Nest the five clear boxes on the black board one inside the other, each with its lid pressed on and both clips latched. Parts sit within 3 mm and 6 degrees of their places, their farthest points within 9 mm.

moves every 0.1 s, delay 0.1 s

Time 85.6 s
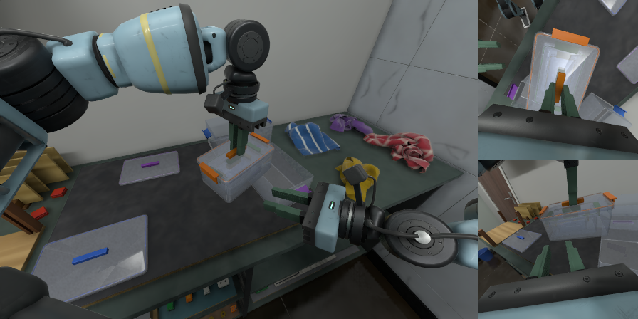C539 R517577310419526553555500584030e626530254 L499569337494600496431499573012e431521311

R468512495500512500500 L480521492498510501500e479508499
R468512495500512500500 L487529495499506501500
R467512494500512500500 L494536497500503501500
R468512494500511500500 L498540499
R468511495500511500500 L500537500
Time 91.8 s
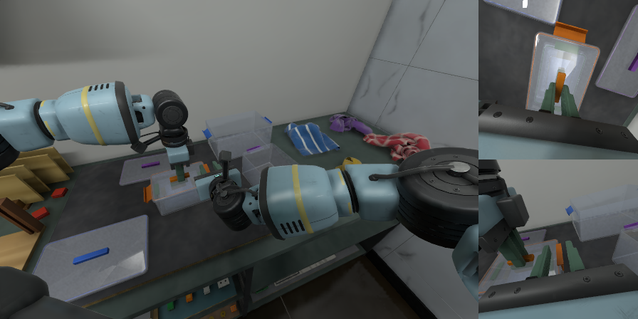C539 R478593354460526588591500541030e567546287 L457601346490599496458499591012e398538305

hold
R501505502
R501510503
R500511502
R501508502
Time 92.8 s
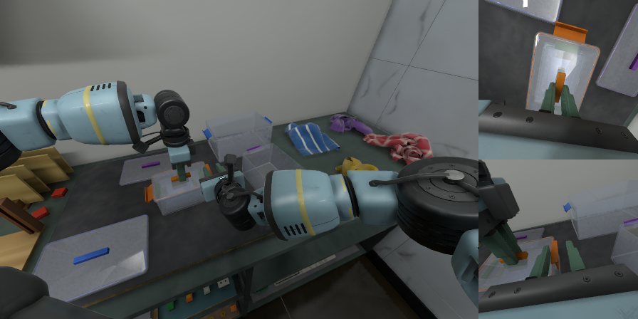C539 R480597356458525587590501543031e569550287 L458601346490599496458499591012e399538305

R522502511
R521502511
hold
hold
R520501511
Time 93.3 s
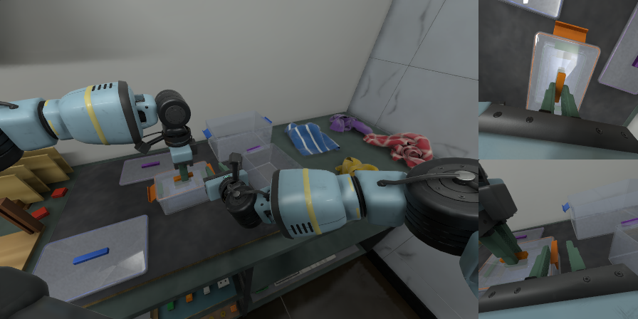C539 R482597356456525586589502545032e572550287 L460601346492600497458499591012e400538306

R523501513
hold
hold
hold
hold
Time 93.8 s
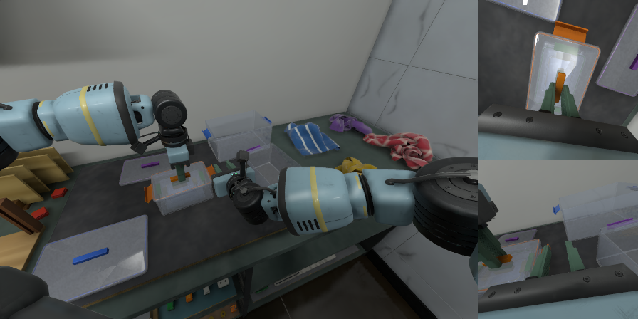C539 R488597360460526588591500542030e575549286 L458601346492600497458499591012e398538305

hold
L498506499
R499500500
hold
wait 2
R494499499500500500470
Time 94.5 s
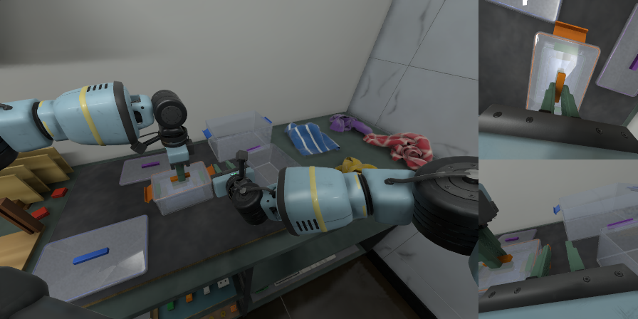C539 R488597359460526588591500541030e574549286 L458601346492600497458499591012e398538305

R489498496
R487499495
R490503496
R494508498
R498511500e495506501
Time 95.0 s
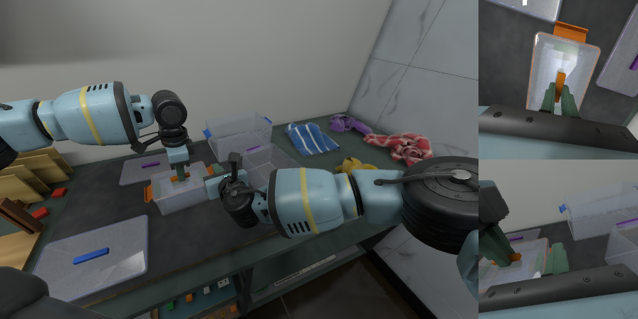C539 R483597357460526588591500541000e571549287 L458601346492600497458499591012e398538305

R500513501e498506500 L499504500500500501500
R498513500e497507500 L500502500500500500500
R499508500 L500501501
L500498500
L500496500
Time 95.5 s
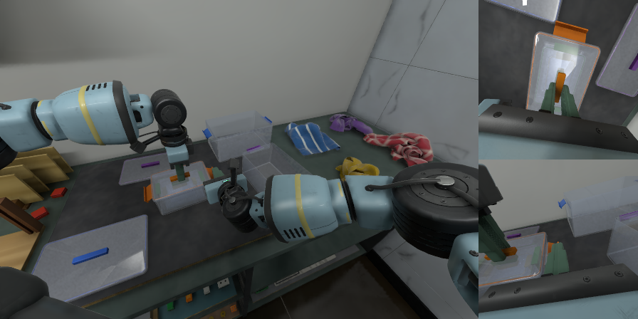C539 R483601357460525588591500541000e569552287 L457601346492600497458499591012e398538305

L501493501
L501490501
L500492500
L500496500
hold
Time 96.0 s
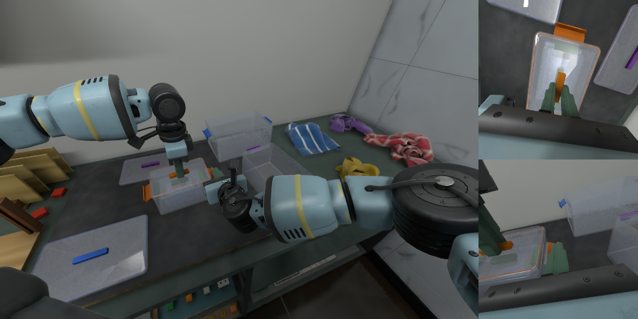C539 R482601357460525588591500541000e569552287 L458597346492600497458499591012e398537304

hold
hold
hold
L500501501
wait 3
R500502500
R500501500
R500500500
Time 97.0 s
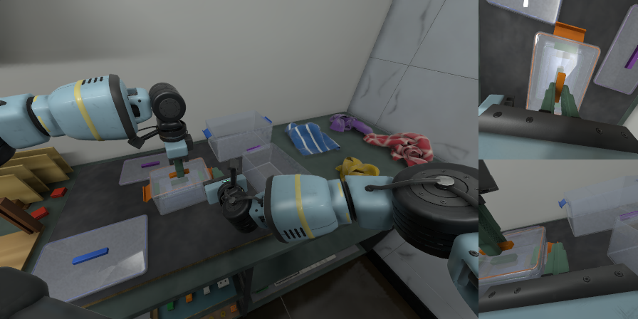C539 R482601357460525588591500541000e569552287 L458597346492600497458499591012e398537304

R500498500
R500495500
R500494500
hold
R500499500
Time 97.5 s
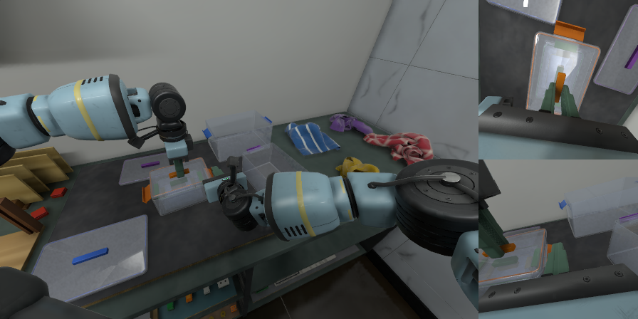C539 R482599357460526588591500541000e569551287 L458597346492600497458499591012e398537304

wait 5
R501500499
hold
R500500500
hold
R500500500 L499500500
R502499497 L498499500500499500500
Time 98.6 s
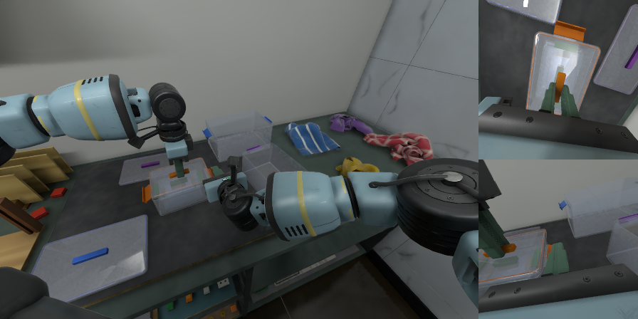C539 R483599357460526588591500541000e570550287 L458597346492600497458499591012e398537304

R505497494 L495497501500497500500
R508495490 L488495502500494500500e493495496
R511494484 L481495503500491500500
R512494477 L473497504500487500500
R511494472500499500500 L466499506500484500500
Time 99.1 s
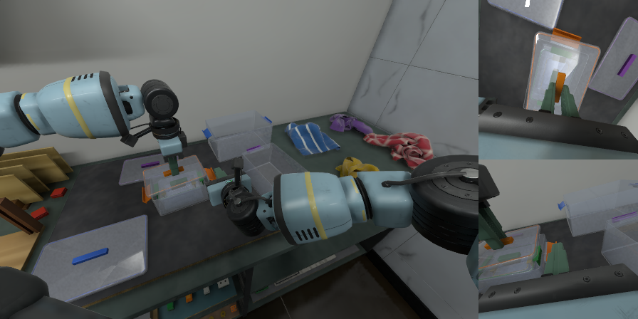C539 R486597352460526588591500541000e574548286 L452595347492600497450499587012e395536302

R508495467 L463500507500482500500
R505497463500498500500 L463501506500482500500
R503498461e508496498 L463501506500482500500e483501486
R503498460500498500530e505498498 L462501506500481500500e484500488
R501498459500498500500e504500499 L462502507500481500500e486502488
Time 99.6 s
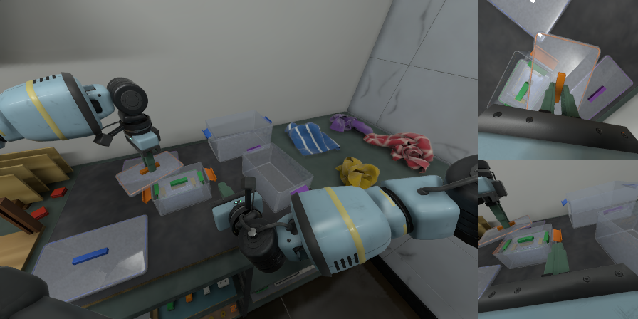C539 R490595333458526587590500544000e582546285 L432596350494600494424499566012e385538295

R501499459500498500500e502502500 L463505507500482500500
R502499460500498500500e500503500 L463507506500482501500
R502499461500498500500e499503501 L462509506500482501500
R502499465500498500500 L463512507500482500500
R501499470 L463514507500482500500
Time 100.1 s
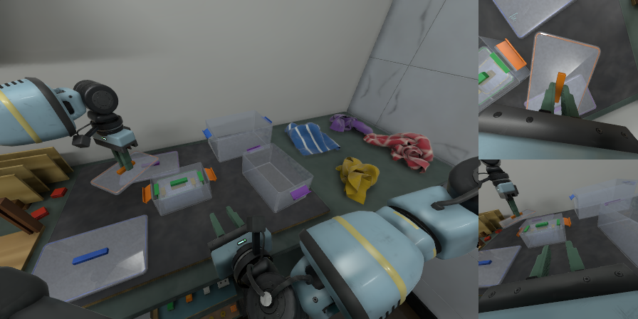C539 R492594310454526585588500547030e583546284 L411598353496600492406499535012e378540289

R500499479500499500500 L463514507501482500500
R500500487 L463515506500482500500
R500500494 L463514506500482500500e497503497
L463514507500482501500e500502500
L464514507500483501500e501504501
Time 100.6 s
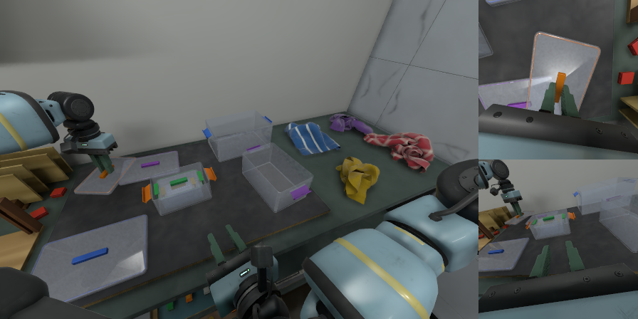C539 R492594300453526584587500549030e581549285 L390606356499600491400499501012e375543286

L468515506501484500500e501505502
L474514505501487500500
L481511504500491500500
L489509502500495501500
L495506501500497501500
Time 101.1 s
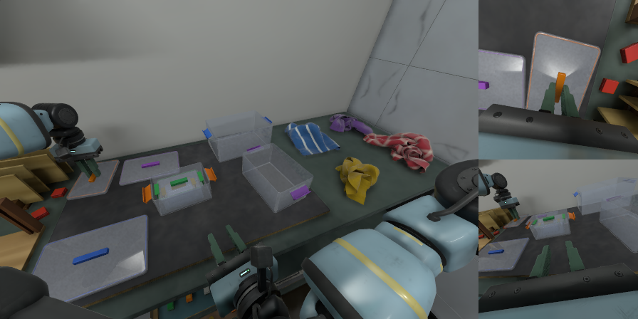C539 R492594300453526584587500549030e581549285 L374614359501600491403498474012e376546287

L499507500500499500500
L501508500
L500507500
L500505500
L500503500
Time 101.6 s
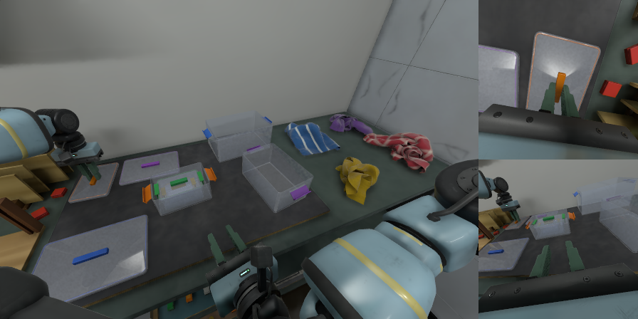C539 R492594300453526584587500549030e581549285 L373618359500600492404498472012e377548288

hold
hold
L500501500500500500520
hold
hold
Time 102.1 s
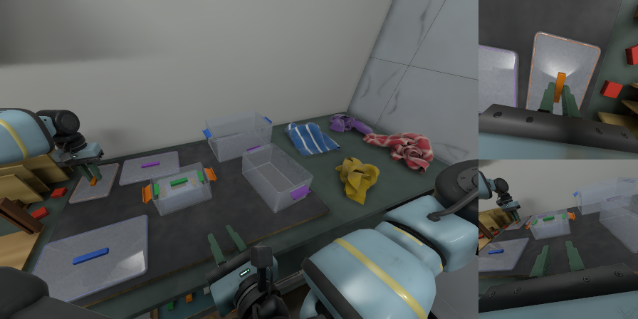C539 R492594300453526584587500549030e581549285 L373618359500600492404498472022e377548288

L500501500
hold
L500499500
L502495500500501500500
L504490499500502500500
L510486498500505500500
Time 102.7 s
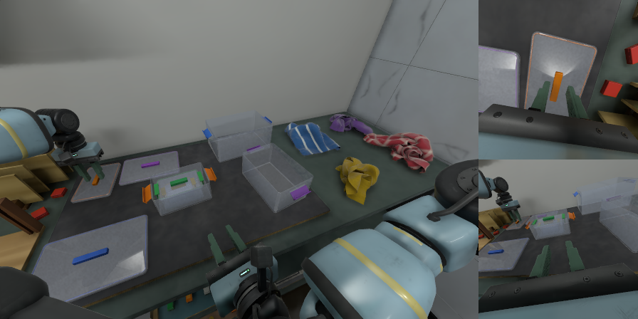C539 R492594300453526584587500549030e581549285 L374617359500600492404498473032e377548288

L518483496500509500500
L525483495501512499500
L531486494501515499500
L535488494501518499500
L536489493501519499500e499493499
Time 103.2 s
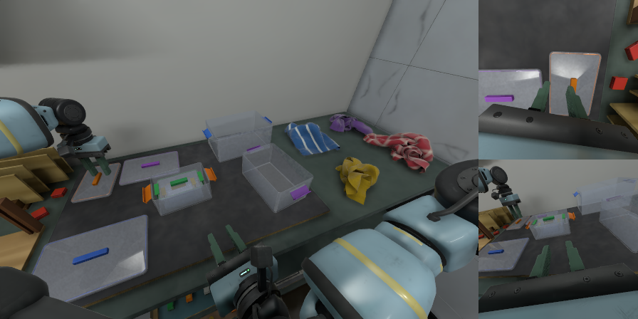C539 R492594300453526584587500549030e581549285 L387609357500600493400499494032e374545285

L536490492501518499500
L537490492501518499500
L537490493500518500500
L537489494500518500500
L537490493501519499500
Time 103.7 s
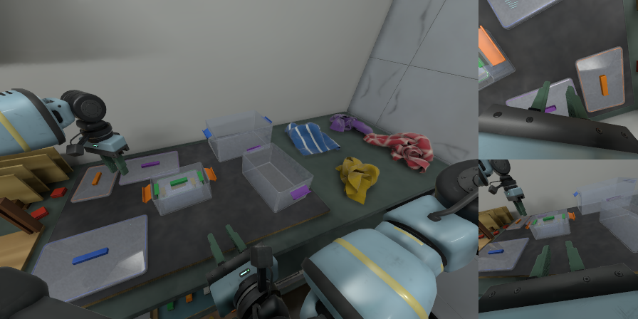C539 R492594300453526584587500549030e581549285 L407603353498600495404500529032e375542286

L535491493501518499500e505494505
L535492493501517499500e508493508
L535494493501517499500e510495510
L534497494500518499500e510496510
L534498494500517499500
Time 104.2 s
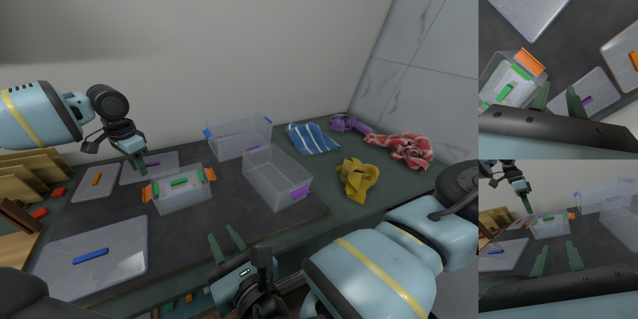C539 R492594300453526584587500549030e581549285 L427599350499600497420501560032e379540290

L534499494501516499500
L533500494501516499500
L532500494501516499500
L531501494501516499500
L528501494501514500500
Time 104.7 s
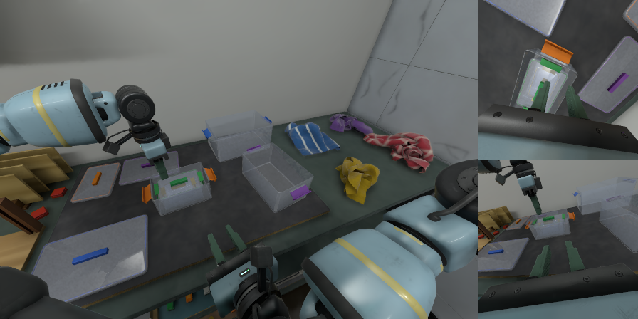C539 R492594300453526584587500549030e581549285 L445598347500600499443501582032e386539296

L523501495501512500500e511497508
L517500497500509499500e509496506
L510500498500505499500
L505500499500502500500
L502501499500501500500
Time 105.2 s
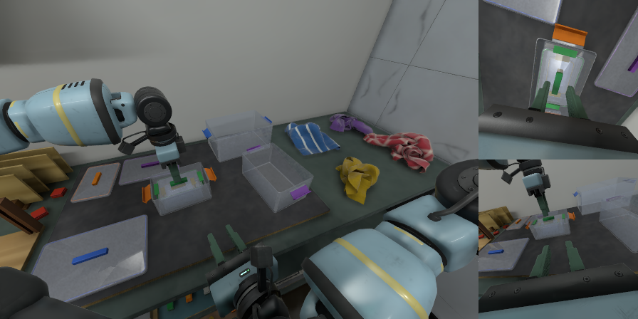C539 R492594300453526584587500549030e581549285 L455599345500600500458500591032e391538300

hold
hold
hold
L500506500
L501512500
L501514500
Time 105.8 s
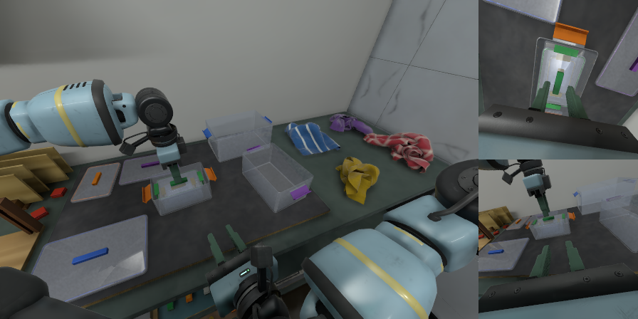C539 R492594300453526584587500549030e581549285 L455600345500600500458500591032e392538301

L500512500
L500507500
hold
hold
L500500500500500500468
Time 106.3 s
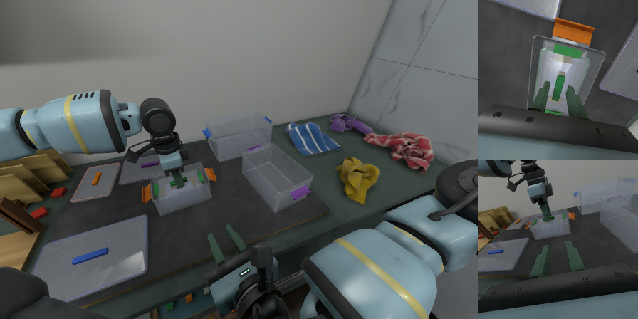C539 R492594300453526584587500549030e581549285 L456605344500600500458500591032e392540301

hold
hold
hold
hold
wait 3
L500495500
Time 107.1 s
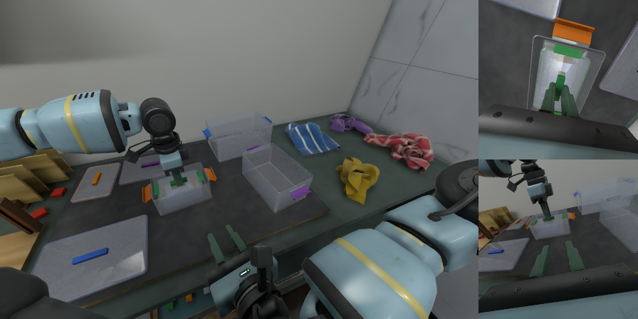C539 R492594300453526584587500549030e581549285 L456605344500600500458500591012e392540301

L500491501
L500492501
L501494501
L502494502
L501491502
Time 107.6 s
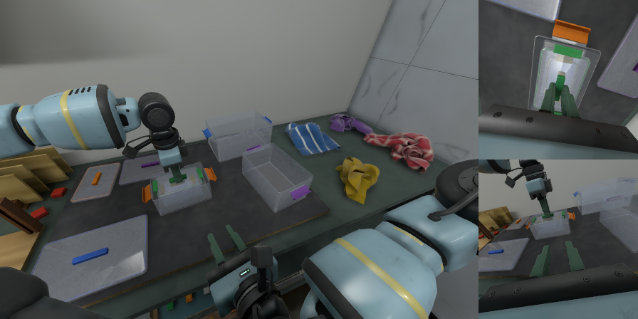C539 R492594300453526584587500549030e581549285 L456601345500600500458500591012e392539301

L500483500
L500473499e500487499
L503465499e503484499
L507461497e505483500
L514469491500499500500e508486502
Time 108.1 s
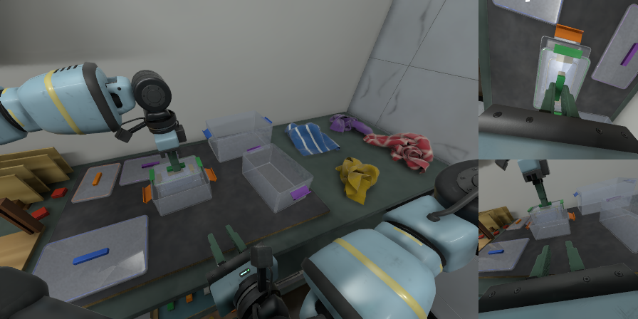C539 R492594300453526584587500549030e581549285 L457588345500600500458500591012e393534301

L523477486500498500500e513487505
L533490480500497500500e518490508
L540498477500497500500
L543504475500497500500
L542506475500497500500
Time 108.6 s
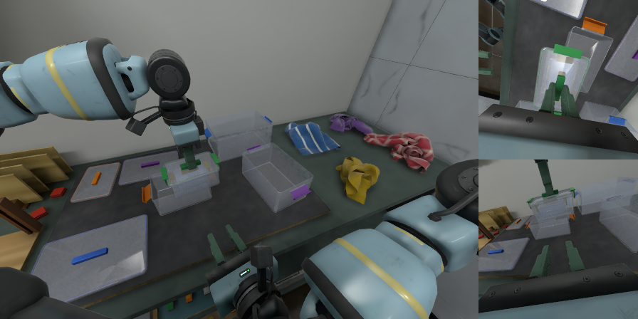C539 R492593300453526584587500549030e581549285 L474580335500600500454500589012e401528304

L536512478500497500500
L528519483
L518529490499499499500e514509507
L509535495e508511505
L504534498500499500500
